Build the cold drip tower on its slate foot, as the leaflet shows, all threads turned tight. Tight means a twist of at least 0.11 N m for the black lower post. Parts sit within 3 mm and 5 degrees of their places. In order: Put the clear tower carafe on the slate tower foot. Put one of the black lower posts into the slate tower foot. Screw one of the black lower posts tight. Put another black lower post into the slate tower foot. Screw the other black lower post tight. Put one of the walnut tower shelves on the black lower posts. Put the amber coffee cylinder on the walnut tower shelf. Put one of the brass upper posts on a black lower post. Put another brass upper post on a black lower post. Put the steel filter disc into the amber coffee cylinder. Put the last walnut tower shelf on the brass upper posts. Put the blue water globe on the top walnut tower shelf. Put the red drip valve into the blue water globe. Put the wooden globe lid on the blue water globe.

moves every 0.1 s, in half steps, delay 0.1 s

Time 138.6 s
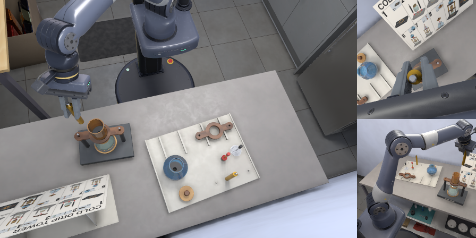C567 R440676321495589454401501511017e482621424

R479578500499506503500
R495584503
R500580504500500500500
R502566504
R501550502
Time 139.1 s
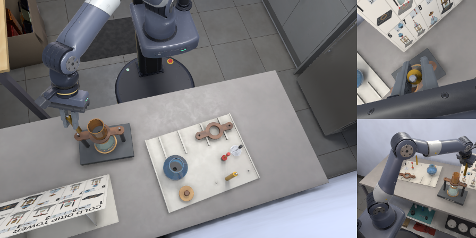C567 R436698321493589454401500516017e479624421

R501538502
R501530502
R502516504
hold
hold
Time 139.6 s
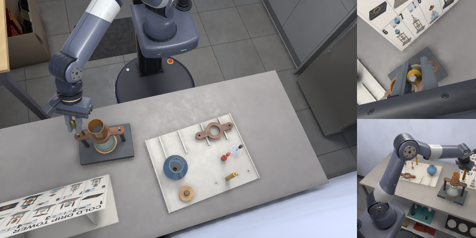C567 R436707321493589454401500516017e477625418

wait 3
R501496502
hold
hold
R485502506
R469508510
R469514510
R481518508
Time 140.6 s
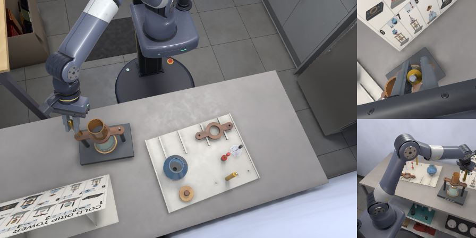C567 R432707322493589454401500516017e476626418

R493518504
R499516503
R501516502
R501518502
R501520502
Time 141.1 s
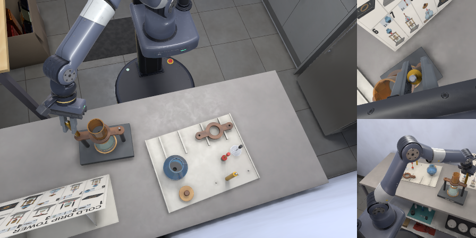C567 R430713322493589454401500516017e474628417

R501518502
hold
R501502502
hold
hold
R501504502500500500519
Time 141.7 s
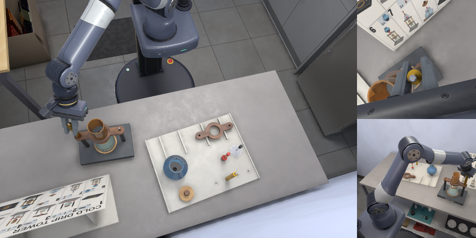C567 R430716322493588454401500516017e473629416

hold
R500500500
hold
hold
hold
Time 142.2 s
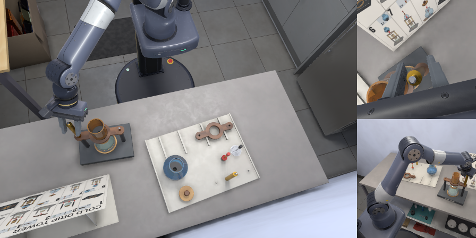C567 R430717322493588454401500516036e473629416

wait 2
R501488502
R501470502
R501456502
R501448502
R501446502
R501442502
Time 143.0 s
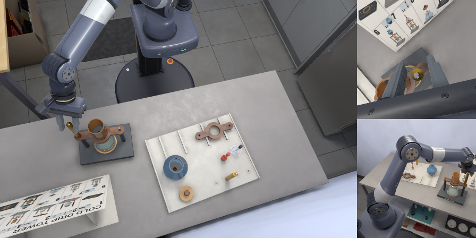C567 R430709322493588454401500516036e474627418

R501442502
R503434501
R523446497500496500500
R558478490500490500500
R582506484500486500500
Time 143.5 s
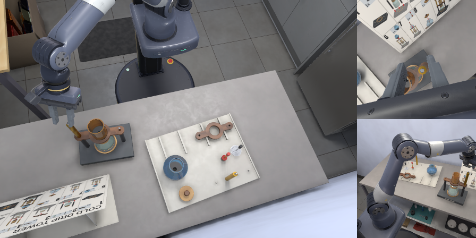C567 R432693322493588454401500515036e477624421

R588518483500484500500
R586524484500484500500
R588524483500484500500
R588522483500484500500
R586522484499484498500
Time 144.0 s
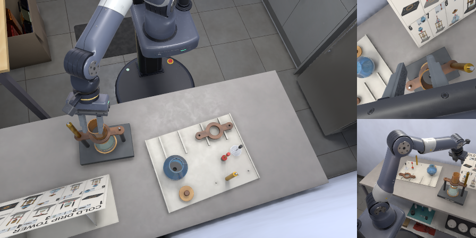C567 R455697317500589453400500500036e485622420

R586524484499484498500
R588524483500484500500
R588524483500484500500
R587524486499484498500
R586524484499484498500
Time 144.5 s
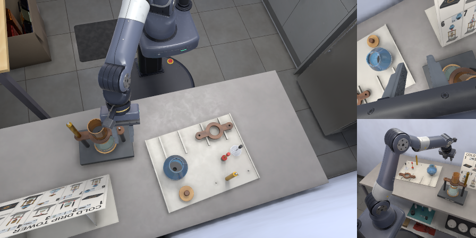C567 R479704312507589454401500485036e492623417

R588524483500484500500
R588524483500484500500
R586522484499486498500
R586522484499486498500
R587522486500484500500
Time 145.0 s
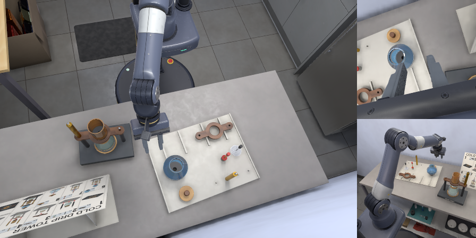C567 R503711307514588455404500471036e499626412

R586524487500484500500
R586522484499484498500
R586524484499484498500
R586524484498484501500
R587522486498484501500
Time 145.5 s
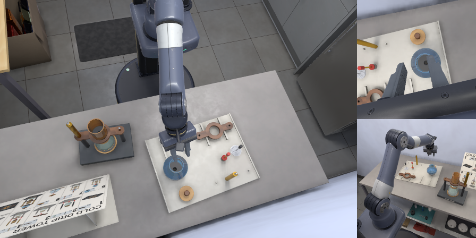C567 R527718303520588458409501457036e507631405

R586522487499484498500
R586524484499484498500
R586524484500484500500
R586522487500484500500
R586522487499484498500
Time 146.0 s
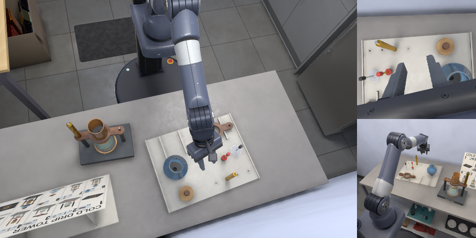C567 R551725298526588461417500444036e518640397

R585522485499486498500
R583522486500486500500
R575520488500486500500
R558516490499488498500
R544510493499492498500
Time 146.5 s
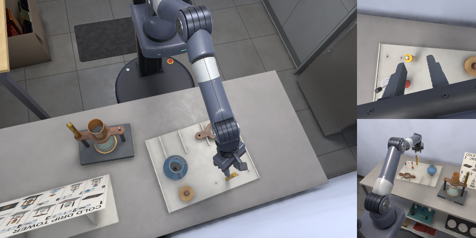C567 R574731294531589466426500433036e528653391

R536506495499494498500
R523504497500496500500
hold
R501498502
hold
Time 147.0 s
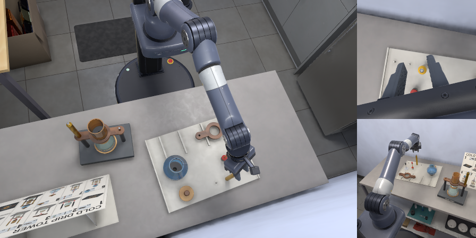C567 R582734293533589467429500430036e532660388

hold
hold
hold
R496498500
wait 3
R496516502
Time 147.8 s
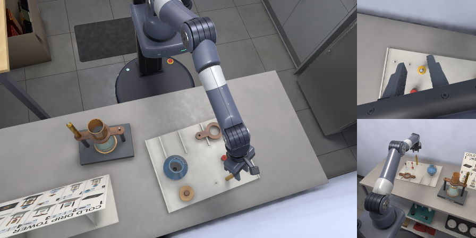C567 R582734292533588467429500430036e532660388

R496538500
R497558499
R498564501
R498562501
R498552501
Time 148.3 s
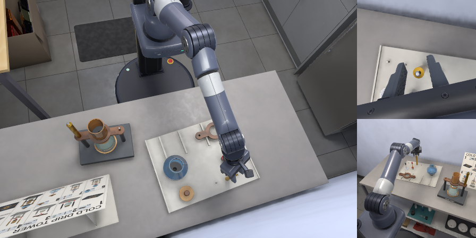C567 R581747292533589467429500430036e533665386

R499540503
R498526501
R498514501
hold
hold
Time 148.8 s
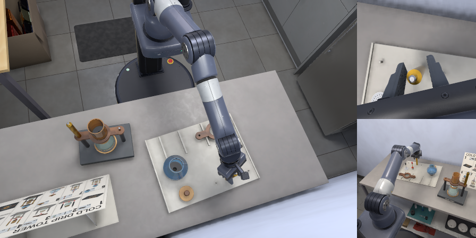C567 R581755292533589467429500430036e533670384

R499496503
R499498503499500498464
hold
hold
hold
hold
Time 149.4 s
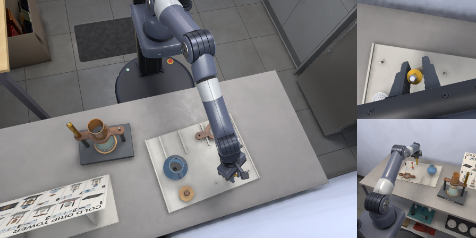C567 R582755292534588467429501430018e533670384

hold
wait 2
R496478502
R496458502
R490434503
R480424508500502500500
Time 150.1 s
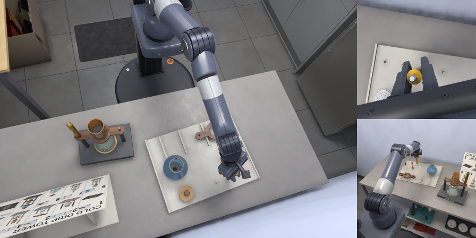C567 R581750292534588467429501430017e533667385

R448432518500510500500
R417450528500516500500
R401458531500518500500
R400458534500518500500
R400460534500518500500
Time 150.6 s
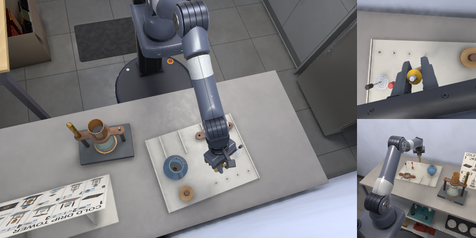C567 R563735298530588463421500438017e524649393

R400460534501518502500
R400460534501518502500
R400462534500518500500
R400462532500518500500
R398460533500518500500
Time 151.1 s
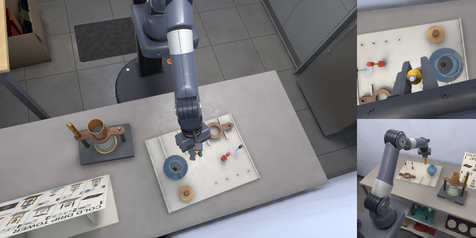C567 R536725307523588458412500453017e512633404

R400460534500518500500
R400460534500518500500
R402460533501518502500
R400460534501518502500
R400460534500518500500
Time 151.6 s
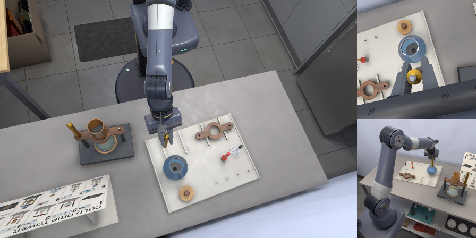C567 R509714316515588455405500468017e502623416

R400462534500518500500
R401462536500520500500
R403462535500518500500
R404462532500518500500
R408466530500516500500
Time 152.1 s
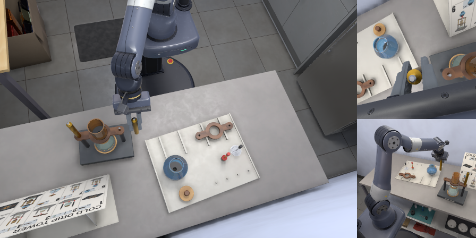C567 R482704325508588453401501485017e494617427

R427484525500514500500
R448506518501510502500
R473522509501506502500
R490526503
R497516504
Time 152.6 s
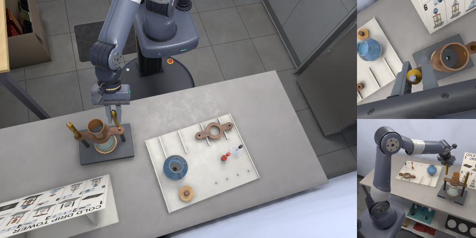C567 R467705330503588453400500495017e490616430

R499504503
hold
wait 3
R503498501
hold
hold
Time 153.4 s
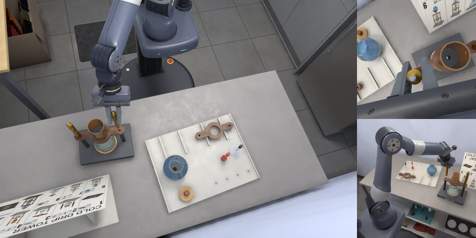C567 R467706330503588453400500495017e490617429

hold
R499510503
R500524500
R500526500
R501520502
R499518503
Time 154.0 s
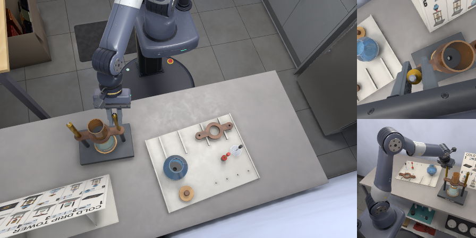C567 R467711329503588453400500495017e489618427

R501518502
R500520500
R500518500
R501510502
hold
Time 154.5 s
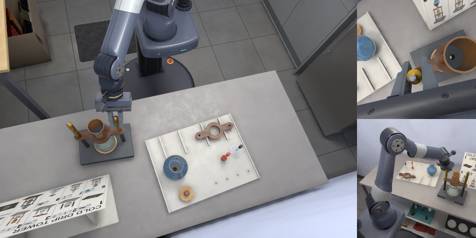C567 R467716329503588453400500495017e488619425

hold
hold
R500502500500500500512
hold
hold
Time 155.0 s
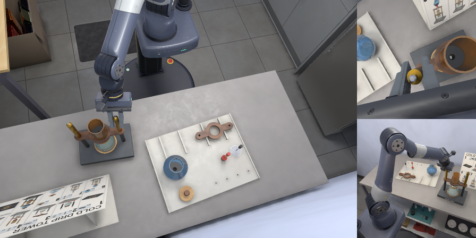C567 R467717329503588453400500495024e489619425

hold
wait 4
R499490503
R499472503
R499456503
R501448502
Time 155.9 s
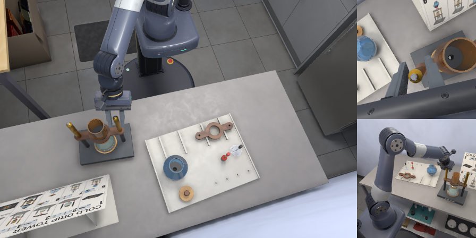C567 R467713330503588453400500495029e489618426

R500446500
R501448502
R501442502
R501436502
R518450500500496500500
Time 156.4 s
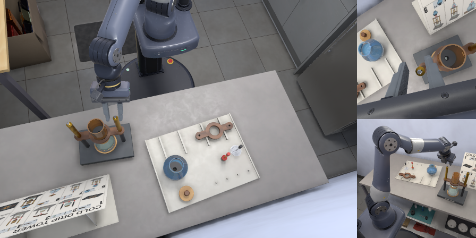C567 R468698330503588453400500495029e491616432

R551482498502490499500
R576512499502486499500
R582528497500484500500
R582534497500484500500
R582538497500484500500
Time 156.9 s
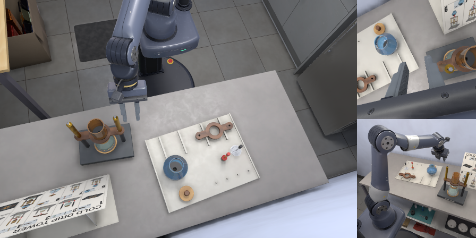C567 R484698329508588454401500484029e495615434

R584538497500484500500
R582538497502484499500
R582538497503484501500
R583536499500484500500
R581536500500484500500
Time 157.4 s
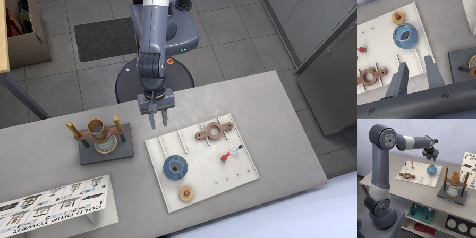C567 R507708328514589457405500469029e500616429

R580536498500484500500
R582536497500484500500
R582538497502484499500
R582536497502484499500
R580536498500484500500
